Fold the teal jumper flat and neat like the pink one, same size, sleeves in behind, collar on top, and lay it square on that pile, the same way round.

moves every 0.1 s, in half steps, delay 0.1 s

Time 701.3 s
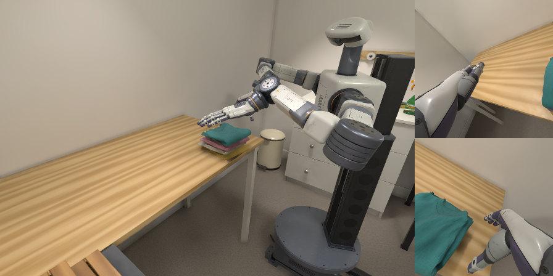C525 R548600532483597481428501569096t515488623i521606624m504606625r487607621l472602604e586546605 L520583448477597498597523510030t556396574i526356597m504347602r482355597l460377585e586556374

R511554476494524509500e472492454 L527484468501468487500e495482503
R497558485495514503500e480498466 L531484470503468486500
R491560489498506501500e482514473 L531482470503466486500
R487560492e484528479 L530484473504466485500
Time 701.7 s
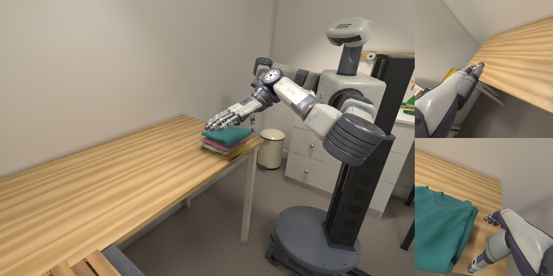C525 R549612528477595481437500577096t515488623i521606624m504606625r487607621l472602604e581546597 L527579441487599496593514534030t556396574i526356597m504347602r482355597l460377585e585553375

R486556490 L528484474504466485500
R488544489 L524482479506466484500
R491534489 L521484484509468484500
R492526491 L516484492509470484500e493476507
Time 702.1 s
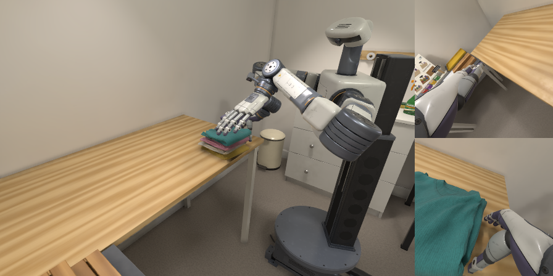C525 R546622526477595481437500577096t515488623i521606624m504606625r487607621l472602604e578552594 L533576437499600500582501557030t556396574i526356597m504347602r482355597l460377585e583551376

R491520494 L516486499509474484500e498460508
R493512497 L513488501507480488500e503460505
R498506497 L508492502504486492500e503470505
L506496501504492495500e504482502
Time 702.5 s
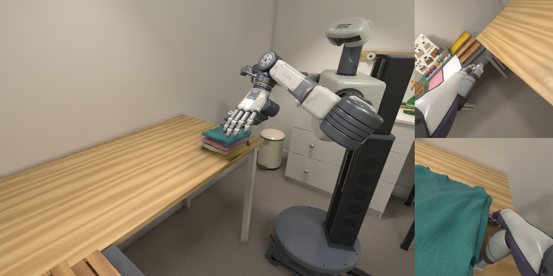C525 R545625525477595481437500577096t515488623i521606624m504606625r487607621l472602604e577554592 L536573437507600506572491569030t556396574i526356597m504347602r482355597l460377585e584543378

hold
hold
hold
R496500498
R492500496
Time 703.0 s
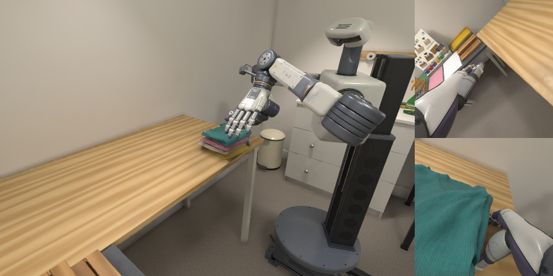C525 R545625525477595481437500577096t515488623i521606624m504606625r487607621l472602604e577554592 L537573437508599507571490570030t556396574i526356597m504347602r482355597l460377585e584543378

R490502492
R488502489
R487500487501500497500
R484500487
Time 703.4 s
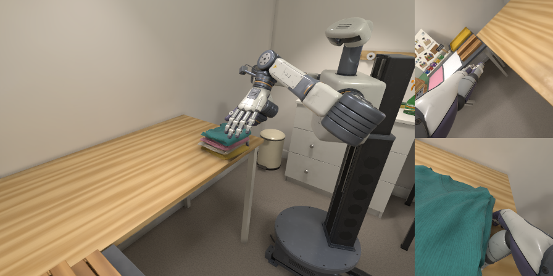C525 R542625523477595481437500577096t515488623i520606624m504606625r487607621l472602604e576555590 L537573437508599507571490570030t556396574i526356597m504347602r482355597l460377585e584543378

R484500487
R482500488t501500500i501499500
R482500488498502501500
R484500487
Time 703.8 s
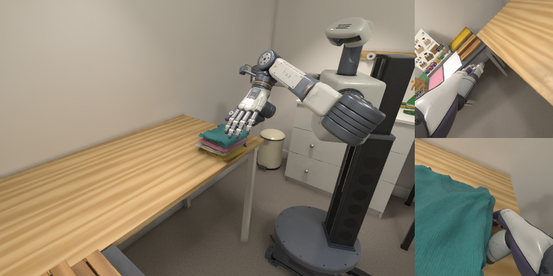C525 R539625520478596481437500578096t514488623i521606624m504606625r487607621l472602604e575555587 L537573437508599507571490570030t556396574i526356597m504347602r482355597l460377585e584543378

R484500487i501500500
R482500488
R482500488500502500500t502500500
R484500487
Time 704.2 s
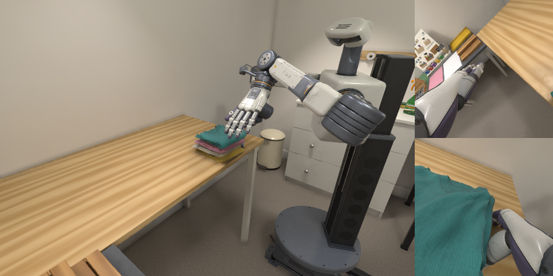C525 R535625517477596481438500578096t514487623i521606624m504606625r487607621l472602604e574555584 L537573437508599507571490570030t556396574i526356597m504347602r482355597l460377585e584543378

R484500487t502501500
R486500490i501499500
R490500492500502500500i500497501
R493500493i500496501
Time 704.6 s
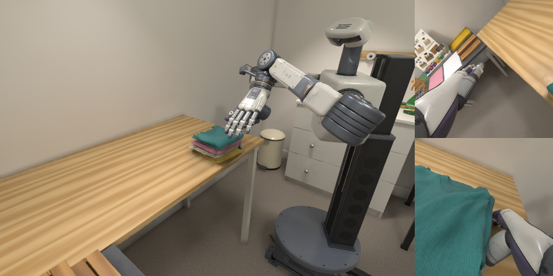C525 R532625515477596482438500579096t516488623i522605624m504606625r487607621l472602604e573556581 L537573437508599507571490570030t556396574i526356597m504347602r482355597l460377585e584543378

Ri500494502
Ri500494502
Rt500501500i500495501
Ri500495501
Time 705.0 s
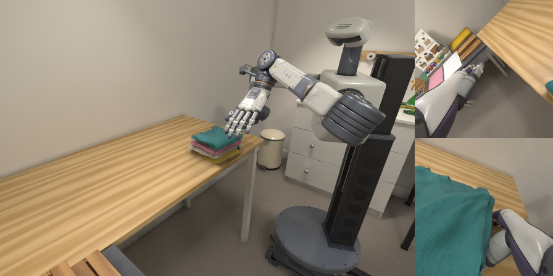C525 R532625514477596482439500579096t516488623i521601626m504606625r487607621l472602603e573556580 L537573437508599507571490570030t556396574i526356597m504347602r482355597l460377585e584543378

Rt500501500i500496501
Rt500499501i500495502
hold
Rt500499500i500498500
R499502498i500500499
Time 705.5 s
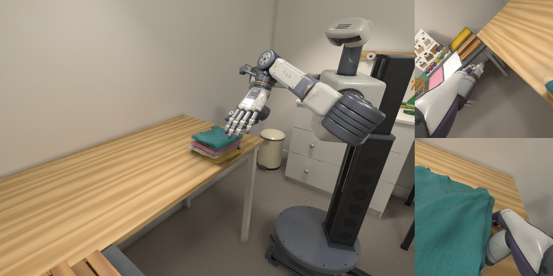C525 R532625514477596482439500579096t515488623i521596627m504606625r487607621l472603603e573556580 L537573437508599507571490570030t556396574i526356597m504347602r482355597l460377585e584543378

Ri501503499
Ri501502500
Ri501500500
Ri501502499
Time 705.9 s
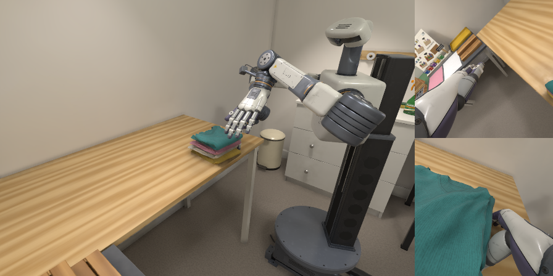C525 R532626514477596482439500579096t515488623i521598626m504606625r487607621l472603603e573556580 L537573437508599507571490570030t556396574i526356597m504347602r482355597l460377585e584543378

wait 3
Ri501500500
Ri500499500
Ri500499501
Ri500498501
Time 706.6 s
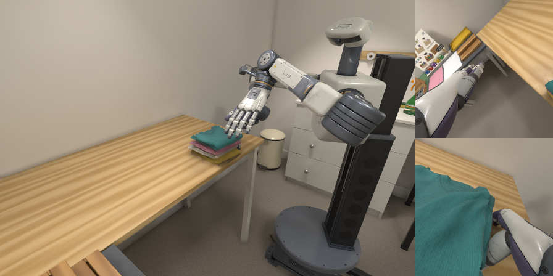C525 R532626514477596482439500579096t515488623i521598626m504606625r487607621l472603603e573556580 L537573437508599507571490570030t556396574i526356597m504347602r482355597l460377585e584543378

hold
hold
hold
hold
hold
hold
hold
hold
Ri501500500
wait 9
Ri500501500
hold
hold
Ri500501499
hold
hold
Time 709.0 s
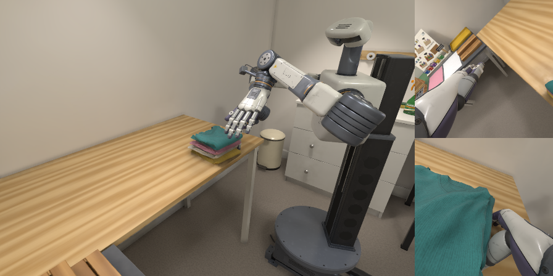C525 R532626514477596482439500579096t515488623i520598626m504606625r487607621l472603603e573556580 L537573437508599507571490570030t556396574i526356597m504347602r482355597l460377585e584543378

hold
hold
Ri501499500
Ri501498501
hold
Ri500497501
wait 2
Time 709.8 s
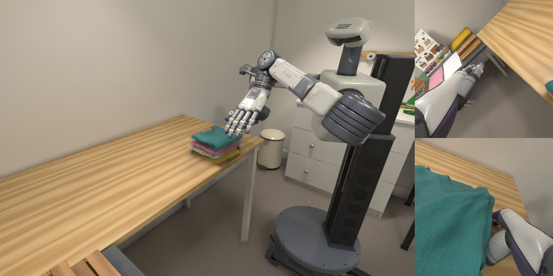C525 R532626514477596482439500579096t515488623i521596626m504606625r487607621l472603603e573556580 L537573437508599507571490570030t556396574i526356597m504347602r482355597l460377585e584543378

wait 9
R494500494
R486500490
R480500484500502500500
R478500481i501498500
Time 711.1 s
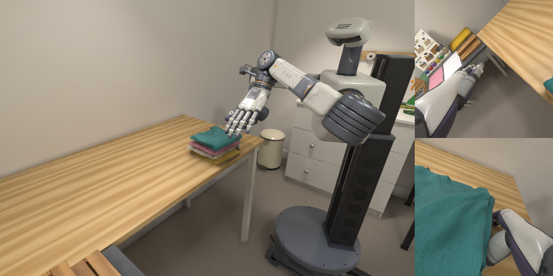C525 R529625512477596482439500579096t515487623i520596626m504606625r487607621l472603603e572556578 L537573437508599507571490570030t556396574i526356597m504347602r482355597l460377585e584543378

R474500479500502500500
R470500477500502500500
R469500475500502500500
R469500475500504500500t500501500i500499501
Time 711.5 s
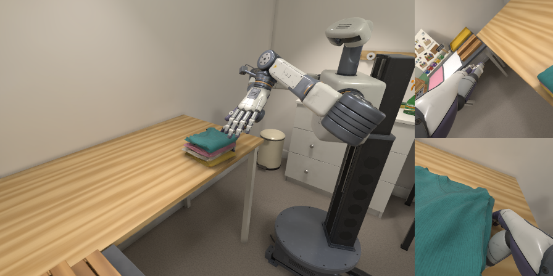C525 R523625507477596482441500580096t515487623i521595626m504606625r487607621l472603603e571557572 L537573437508599507571490570030t556396574i526356597m504347602r482355597l460377585e584543378

R469500475e495518470
R469500475501502502500t501501500e495532474
R470500477t501501500i500498500e498538475
R467500476498502501500i501500500e497540471
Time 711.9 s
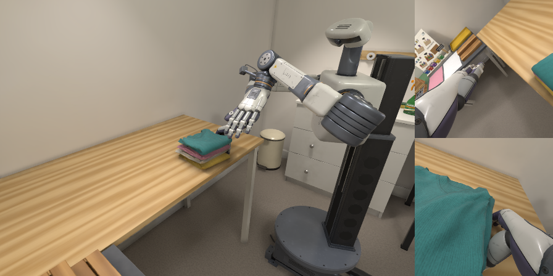C525 R516625502476596483442500582096t515488622i521594627m504606625r487607621l472603603e570563566 L537573437508599507571490570030t556396574i526356597m504347602r482355597l460377585e584543378

R467500476498504501500t501501500i500501500e499534469
R470502477t502502500i500501500e500534467
R469500475t502503501i500502500e500522464
R469500475i500503499
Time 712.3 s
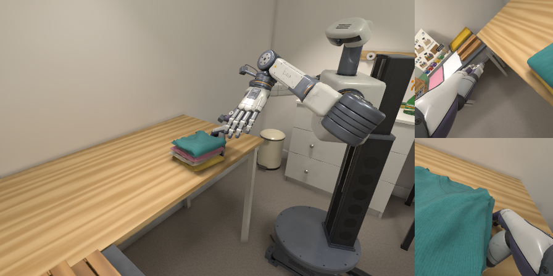C525 R510625497476596483444500583096t515490623i521595627m504606625r487607621l472603603e570569559 L537573437508599507571490570030t556396574i526356597m504347602r482355597l460377585e584543378

R469500475i500503499
R469500475500502500500i501503499
R469500475i501503499
R470500477
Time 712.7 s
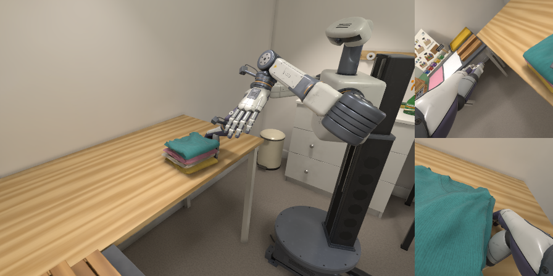C525 R503625491476596483444501583096t516492623i521599626m504606625r487607621l472603603e570570550 L537573437508599507571490570030t556396574i526356597m504347602r482355597l460377585e584542378

R468500478t501500500i500501500
R468500478i500499501
R474500479
R485500488i501500500
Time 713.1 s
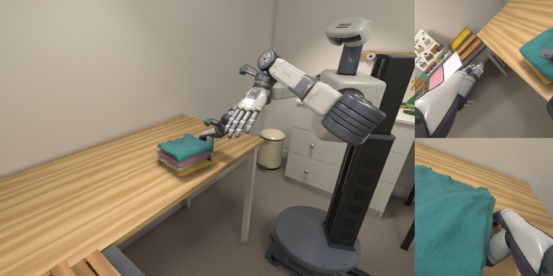C525 R497625487476596484444500583095t516492624i521599626m504606625r487607621l472603603e572570540 L537573437508599507571490570030t556396574i526356597m504347602r482355597l460377585e584542378

Ri501501499
Rt500497500i501503499
Rt499496499i501506498
Ri500508497
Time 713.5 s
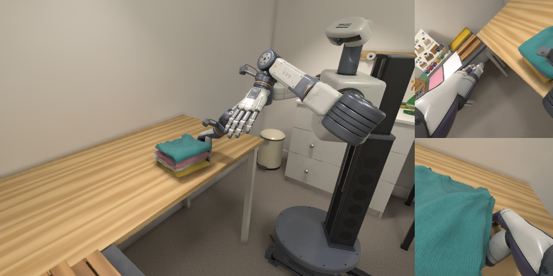C525 R496625486476596483444500583096t516489623i521598627m504606625r487607621l472603603e572570539 L537573437508599507571490570030t556396574i526356597m504347602r482355597l460377585e584542378

Rt499498500i500508497
Ri501509497
Ri501509496
Ri501507497
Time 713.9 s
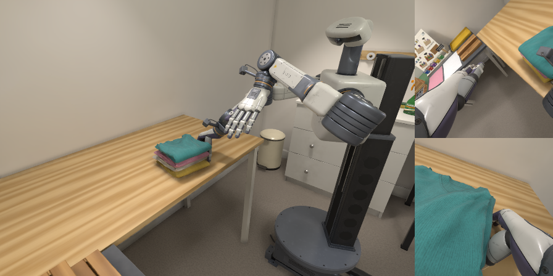C525 R496625486476596483444500583096t515487623i521604625m504606625r487607621l472603603e572570539 L537573437508599507571490570030t556396574i526356597m504347602r482355597l460377585e584542378

Ri500503499
Ri500502499
hold
Ri500501500
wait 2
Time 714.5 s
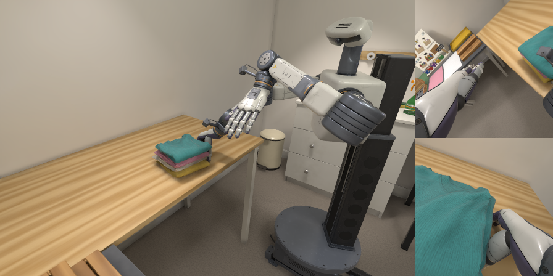C525 R496625486476596483444500583096t515487623i521604625m504606625r487607621l472603603e572570539 L537573437508599507571490570030t556396574i526356597m504347602r482355597l460377585e584542378

hold
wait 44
R503500501
R516498506
R534492516501500502500
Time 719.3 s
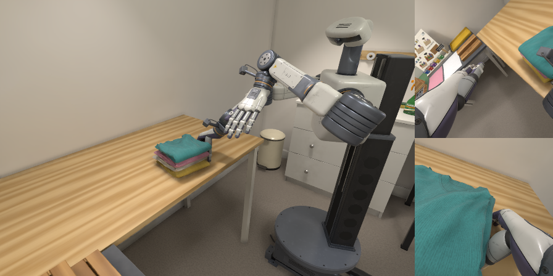C525 R498625487476596483444500583096t515488623i521606624m504606625r487607621l472603603e571569541 L537573437508599507571490570030t556396574i526356597m504347602r482355597l460377585e584542378

R547482527
R553474537
R558460543500498500500
R560448547
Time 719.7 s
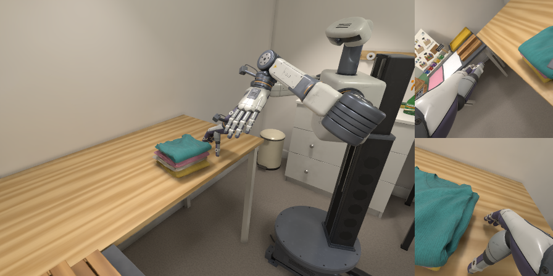C525 R509620494475595484444499583096t515488623i521606624m504606625r487607621l472603603e570566556 L537573437508599507571490570030t556396574i526356597m504347602r482355597l460377585e584542378

R562438550499496498500
R560436551501496497500
R560438551502490496500e511448572
R560442551506482494500e517442573
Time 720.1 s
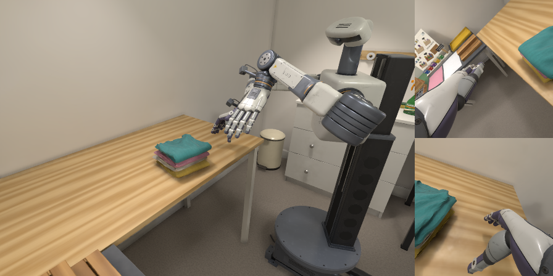C525 R522606505476596483440499580096t515488623i521606624m504606625r487607621l472603603e571557572 L537573437508599507571490570030t556396574i526356597m504347602r482355597l460377585e584543378

R560442551507478493500e524432573
R560444551507476493500e531426568
R560444551507476493500
R559442552507476493500
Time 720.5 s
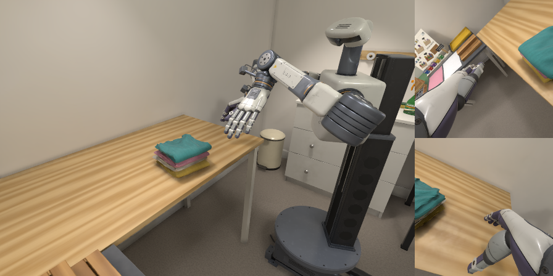C525 R535594516483597484427498569096t515488623i521606624m504606625r487607621l472603603e577543588 L537573437508599507571490570030t556396574i526356597m504347602r482355597l460377585e584543378

R559444552507476493500
R559444552507476493500
R559444552507476493500
R558446551507478493500
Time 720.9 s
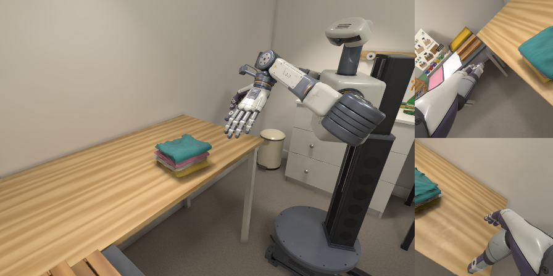C525 R548582528490599487416498554096t515488623i521606624m504606625r487607621l472603603e587536603 L537573437508599507571490570030t556396574i526356597m504347602r482355597l460377585e584543378

R553448547508478494500
R546454541507480496500
R538464535504484495500
R529474526502490496500
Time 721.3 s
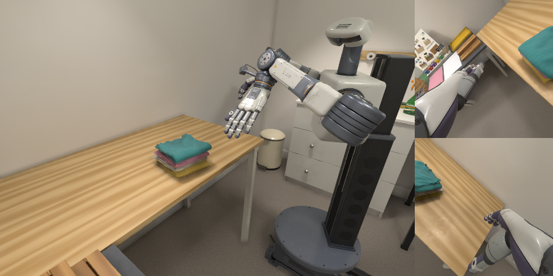C525 R559572537494599490409499542096t515488623i521606624m504606625r487607621l472603603e597533613 L537573437508599507571490570030t556396574i526356597m504347602r482355597l460377585e584543378

R516486513503494498500
R504496502502498499500
R497500499
hold
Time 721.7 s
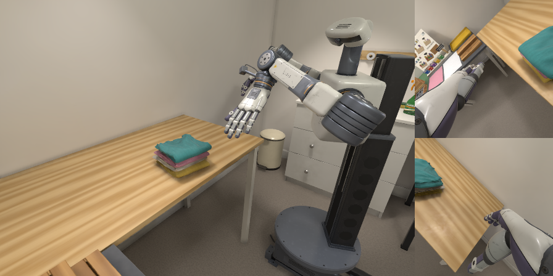C525 R561570539496599491408499539096t515488623i521606624m504606625r487607621l472603603e599532615 L537573437508599507571490570030t556396574i526356597m504347602r482355597l460377585e584543378

hold
hold
B500500494
B500500481
B500500465
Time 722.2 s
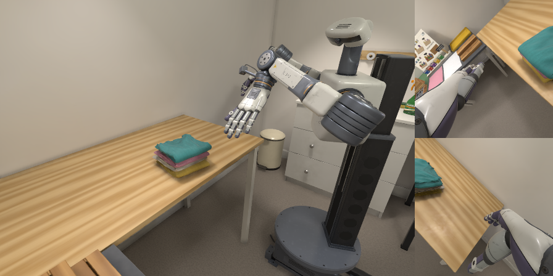C525 R561570540495600491409499541096t515488623i521606624m504606625r487607621l472603603e602532617 L536573438508599507572490569030t556396574i526356597m504347602r482355597l460377585e581543380

B500500451
B500500440
B500500433
R502500499 B500500430
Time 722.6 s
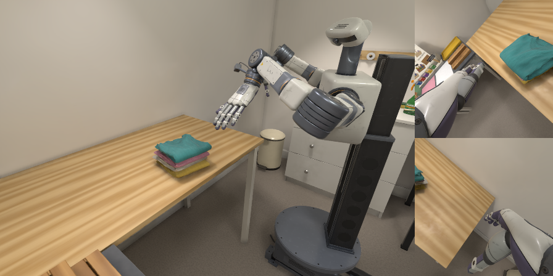C525 R569570555494599492416499555096t515488623i521606624m504606625r487607621l472603603e623532625 L528573458509599505582490557030t556396574i526356597m504347602r482355597l460377585e562543395

L500500500 B500500431
B500500437
B500500445
B500500458
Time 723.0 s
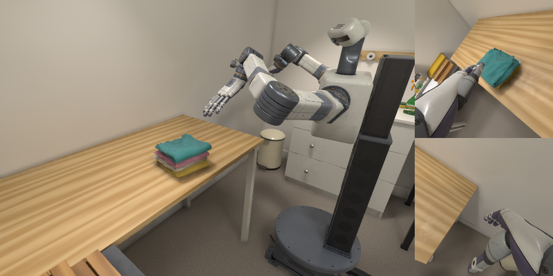C525 R582570572492599493429500570096t515488623i521606624m504606625r487607621l472603603e648532629 L522573486510599503591490539030t556396574i526356597m504347602r482355597l460377585e544543416

B500500473
B500500488
hold
hold
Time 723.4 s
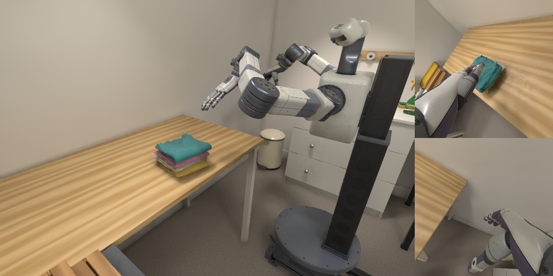C525 R588570577492599494434500575096t515488623i521606624m504606625r487607621l472603603e655532630 L522573496510599503594490533030t556396574i526356597m504347602r482355597l460377585e539543422

hold
hold
hold
hold
hold
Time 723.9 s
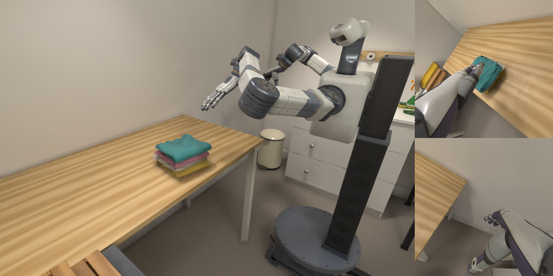C525 R587570577492599494434499575096t515488623i521606624m504606625r487607621l472603603e655532630 L522573495510599503594490533030t556396574i526356597m504347602r482355597l460377585e540543422

R500508500e500508500 L500508500e500508500
R500522500e500522500 L500522500e500522500
R500538500e500538500 L500538500e500536500
R500550500e500546500 L500550500e500546500
R500554500e498550501 L500554500e499550498
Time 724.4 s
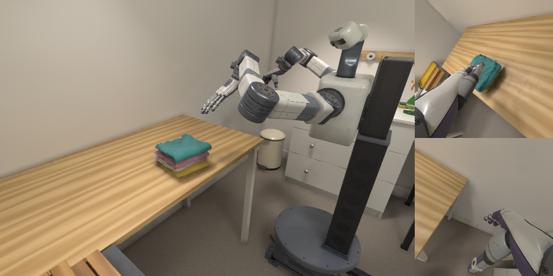C525 R588577577492599494434499575096t515488623i521606624m504606625r487607621l472603603e655539630 L522579495510599503594490533030t556396574i526356597m504347602r482355597l460377585e540550421

R500548500e498546501 L500548500e500544500
R500542500e500542500 L500542500e500540500
R500540500e500540500 L500540500e500542500
R500538500e500538500 L500538500e500540500
